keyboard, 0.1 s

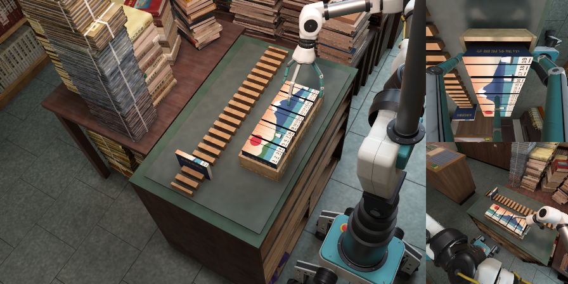R 142 1274 1091, -18 94 -30, 49 -18 -85, 157, tips 0 -89 199, 78 47 199, -65 38 203. Base. Camera 1397, -12 81 57, 99 15 0

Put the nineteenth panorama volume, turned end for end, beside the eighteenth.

> r4 z5 thumb 0 -3 0 index 0 1 0
